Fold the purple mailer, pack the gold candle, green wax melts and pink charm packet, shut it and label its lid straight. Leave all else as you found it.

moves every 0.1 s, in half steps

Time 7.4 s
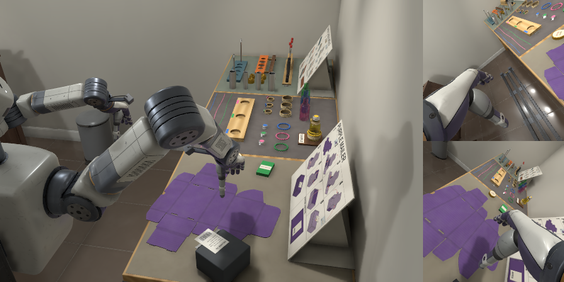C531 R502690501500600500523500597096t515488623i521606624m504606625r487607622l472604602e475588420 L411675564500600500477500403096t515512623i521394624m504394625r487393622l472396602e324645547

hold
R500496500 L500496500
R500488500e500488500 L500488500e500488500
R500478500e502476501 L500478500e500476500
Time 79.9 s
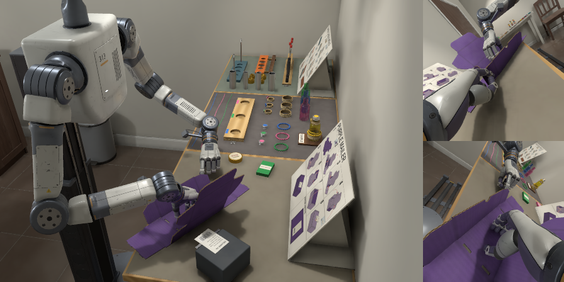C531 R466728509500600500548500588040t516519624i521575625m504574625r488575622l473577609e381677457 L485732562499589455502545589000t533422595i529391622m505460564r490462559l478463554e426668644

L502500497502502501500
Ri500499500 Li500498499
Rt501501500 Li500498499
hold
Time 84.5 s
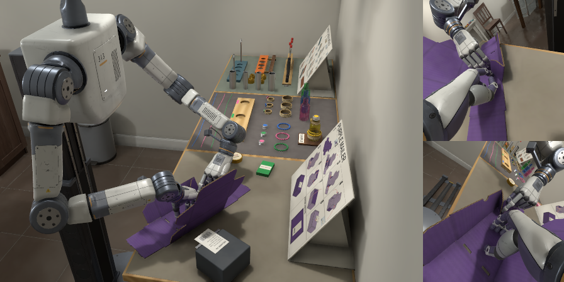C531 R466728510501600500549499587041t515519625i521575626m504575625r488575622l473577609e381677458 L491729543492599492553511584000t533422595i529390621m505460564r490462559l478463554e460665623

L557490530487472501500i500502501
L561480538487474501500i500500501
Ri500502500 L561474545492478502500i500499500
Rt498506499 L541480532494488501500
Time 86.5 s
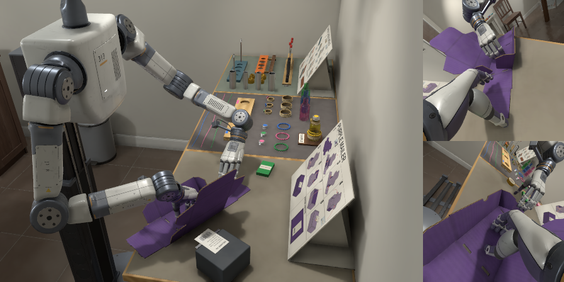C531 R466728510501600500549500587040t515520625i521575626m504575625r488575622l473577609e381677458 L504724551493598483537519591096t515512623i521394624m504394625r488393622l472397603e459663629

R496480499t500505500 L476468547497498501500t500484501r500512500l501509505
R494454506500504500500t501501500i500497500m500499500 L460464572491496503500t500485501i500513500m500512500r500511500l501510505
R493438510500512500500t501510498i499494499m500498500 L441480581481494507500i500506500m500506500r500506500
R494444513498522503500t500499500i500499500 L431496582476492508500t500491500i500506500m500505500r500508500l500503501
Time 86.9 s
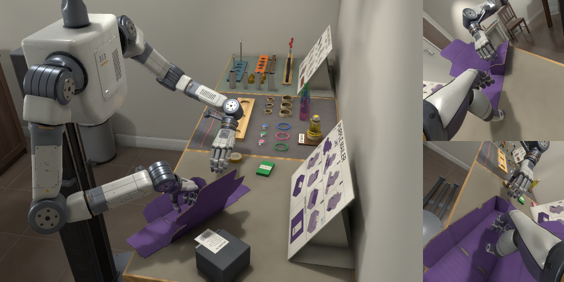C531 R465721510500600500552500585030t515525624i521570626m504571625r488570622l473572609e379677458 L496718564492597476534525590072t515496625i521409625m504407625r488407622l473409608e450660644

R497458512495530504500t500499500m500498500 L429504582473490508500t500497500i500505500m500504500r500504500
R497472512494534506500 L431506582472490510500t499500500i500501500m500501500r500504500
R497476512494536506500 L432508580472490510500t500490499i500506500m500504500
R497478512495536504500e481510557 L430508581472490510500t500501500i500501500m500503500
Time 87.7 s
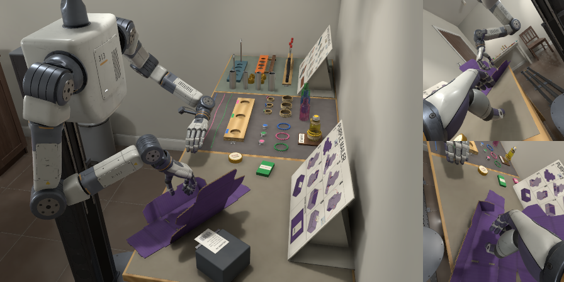C531 R462709517491600495589510545029t515525624i521569626m504569625r488570622l473572609e373680476 L471718593488581443518559579064t515492625i521414625m504413625r488413622l473411609e421652663

R486498517499536502500e483498515
R482502519500536500500e482498517
R480504523500536500500e481498518
R482504524500536500500e482498519
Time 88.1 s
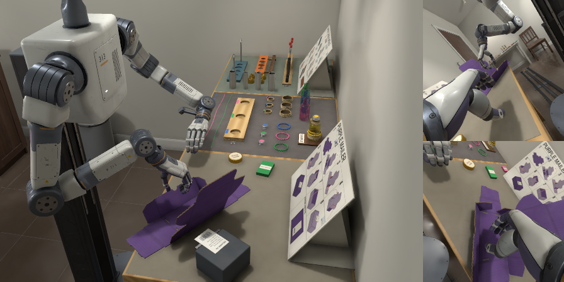C531 R458709521490599498597510520029t515525624i521569626m504569625r488570622l473572609e369680480 L470718592487581443518558579064t515493625i521414625m504413625r488413622l473411609e421652663

R483506522500538500500e485496519
R481506521500538500500e488496518
R481506521500536500500e489498519
R480506523500536500500e493500522
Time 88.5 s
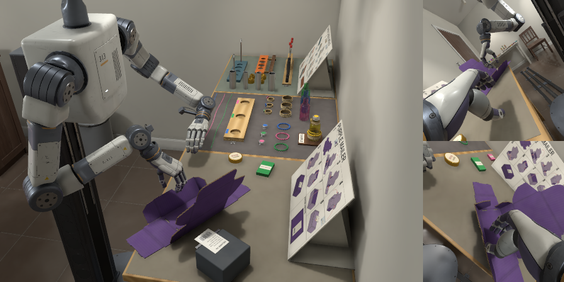C531 R454710526490599501599510493029t515525624i521569626m504569625r488570622l473572609e366679484 L471719592487581443518558579064t515493625i521414625m504413625r488413622l473411609e421652663

R480506523500536500500e497500519
R486510517498534496500e499500509
R496520507497528491500e501500491
R501530496495522482500e497498479
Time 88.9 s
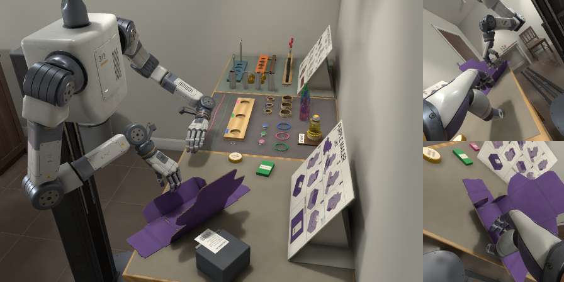C531 R452713528495600501595505470029t515525624i521569626m504569625r488570622l473572609e366679486 L471719593487581443518558579064t515493625i521414625m504413625r488413622l473411609e421652663

R505534489494516479500e489496481
R509534487493512478500e487494487 L500500500
R511534488493512478500
R507526490494508484500
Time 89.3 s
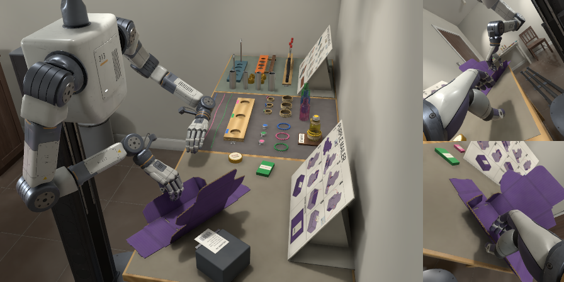C531 R454721525511599495591488461029t515525624i521569626m504569625r488570622l473572609e363678483 L471719592487581443518558579064t515493625i521414625m504413625r488413622l473411609e421652663

hold
R501504498499500497500
hold
hold
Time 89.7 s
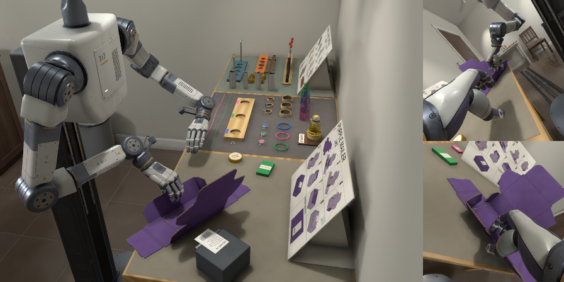C531 R455721525513599494591486461029t515525624i521569626m504569625r488570622l473572609e363678482 L471719592487581443518558579064t515493625i521414625m504413625r488413622l473411609e421652663

Rt500504500i500494500m500495500r500495500l500495500
hold
Rt500504500i500494500m500495500r500495500l500495500
Rt500504500i500494500m500495500r500495500l500495500
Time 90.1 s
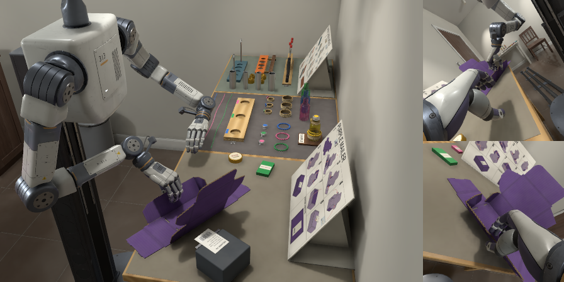C531 R455721525513599494591486461020t515529624i521563626m504564625r488565622l472567609e363678482 L471719592487581443518558579064t515493625i521414625m504413625r488413622l473411609e421652663

Rt500504500i500494500m500495500r500495500l500495500
Rt500504500i500494500m500495500r500495500l500495500
Rt500504500i500493500m500495500r500495500l500495500
Rt500504500i500493499m500495500r500495500l500495500
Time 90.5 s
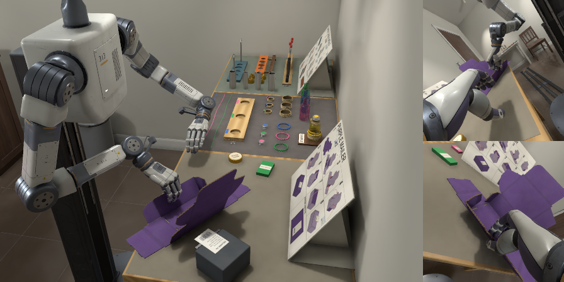C531 R455721525513599494591486461010t515533624i521557626m504558625r488558622l472561609e363678482 L471719592487581443518558579064t515493625i521414625m504413625r488413622l473411609e421652663

Rt499500500i500498499m500495500r500494500l500495500
R500500500t500499500m500495500r500494500l500495500
Rm500495500r500495500l500495500
Rt501512497i499492498m500499499r500495500l500494500
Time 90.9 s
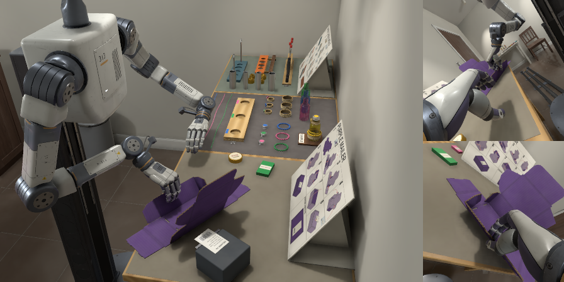C531 R455721525513599494591486461008t515531625i521557626m504552625r488552622l472554609e363678482 L471719592487581443518558579064t515493625i521414625m504413625r488413622l473411609e421652663

Rt502523492i499487495m500498497
Rt503530488i498482493m500496496
Rt502524490i498481492
Ri499480492
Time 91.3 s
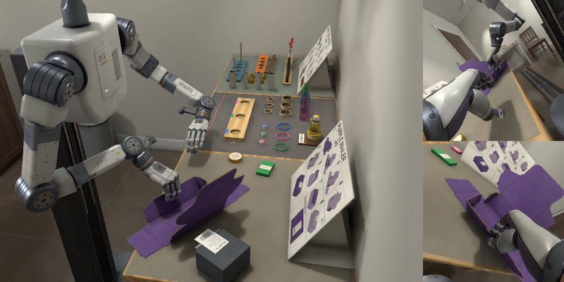C531 R455721525514599494591485461000t516540623i517555625m504551623r488549622l472551609e363678482 L471719592487581443518558579064t515493625i521414625m504413625r488413622l473411609e421652663

Ri501480491m501495498
hold
Rt498521490i497482492m500498499
hold
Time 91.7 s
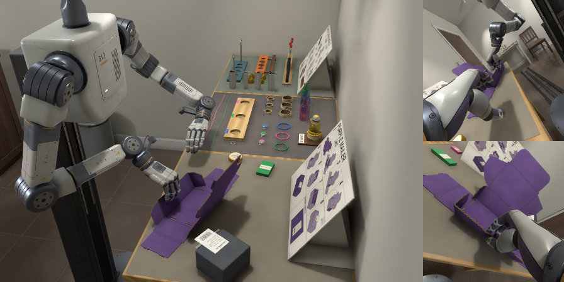C531 R455721525514599494591485461000t519539623i525553625m504551623r488549622l472551609e363678482 L471719593487581443518558579064t515493625i521414625m504413625r488413622l473411609e421652663

hold
Rm501495498r501495498
R497502498501496503500
R492502502501488506500
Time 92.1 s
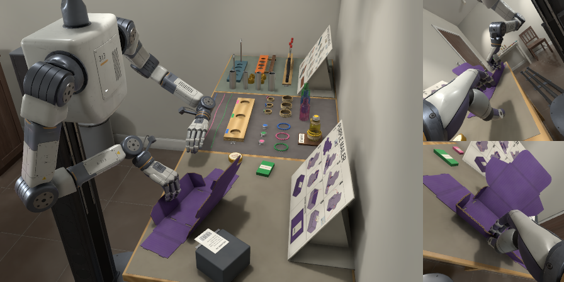C531 R454721525513599495592486463000t517539623i522554625m505551623r488548622l472551609e363678482 L471719593487581443518558579064t515493625i521414625m504413625r488413622l473411609e421652663

R489500505502482508500
R487498508502478508500t498521491i498483493m500494497r500498499
R487498508503478507500
R487496508503478507500i497482492r500501500
